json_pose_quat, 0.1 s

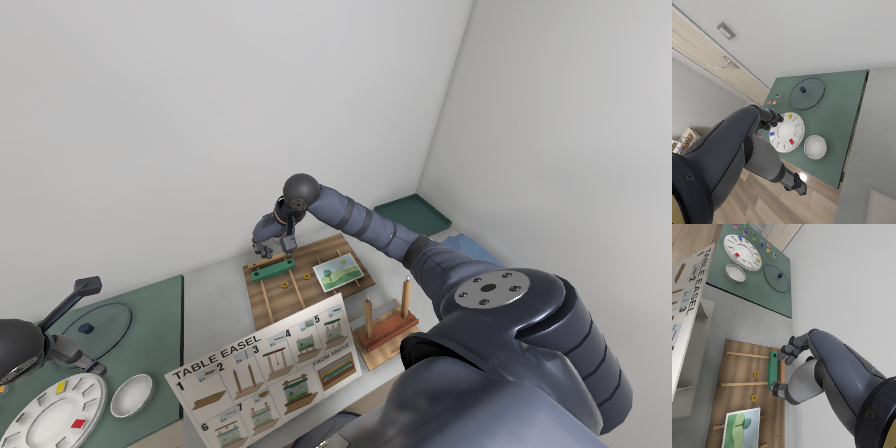R 500 -162 1139, 5 -16 -99, 64 76 -9, 34, tips 15 22 124, 24 71 125, 6 72 125, -10 40 66, -22 39 60. L 522 259 1118, 0 0 -100, -82 -57 0, 96, tips 15 12 123, 21 -106 124, 4 -106 125, -13 -107 122, -28 -104 102. Base. Head -38 44. Camera 115 -51 1601, 56 -45 -70, -62 -78 0
{"right": {"position": [0.500, -0.162, 1.139], "rotation": [0.050, 0.340, 0.937, -0.066], "gripper": 0.034, "thumb": [0.015, 0.022, 0.124], "index": [0.024, 0.071, 0.125], "middle": [0.006, 0.072, 0.125], "ring": [-0.010, 0.040, 0.066], "little": [-0.022, 0.039, 0.060]}, "left": {"position": [0.522, 0.259, 1.118], "rotation": [0.001, -0.887, 0.462, 0.000], "gripper": 0.096, "thumb": [0.015, 0.012, 0.123], "index": [0.021, -0.106, 0.124], "middle": [0.004, -0.106, 0.125], "ring": [-0.013, -0.107, 0.122], "little": [-0.028, -0.104, 0.102]}, "base": [0.000, 0.000, 0.000], "head": [-0.669, 0.769]}

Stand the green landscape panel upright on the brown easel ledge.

{"right": {"thumb": [0.015, 0.023, 0.124], "ring": [-0.010, 0.040, 0.067], "little": [-0.021, 0.039, 0.060]}, "left": {"position": [0.521, 0.259, 1.118], "rotation": [0.002, -0.887, 0.462, -0.001]}, "base": [0.000, 0.000, -0.131]}
